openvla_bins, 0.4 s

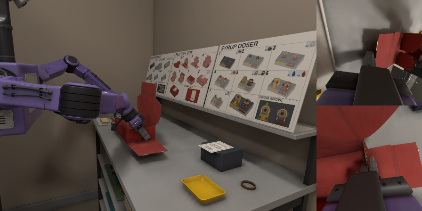R -57 147 898, 52 76 38, 42 17 -89, 6. L -237 120 1227, 37 85 -38, 23 -48 -85, 0. Base. Camera 1225, 2 -98 -18

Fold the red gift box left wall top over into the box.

128 152 132 128 128 128 0 130 118 121 127 128 127 0 128 128 128
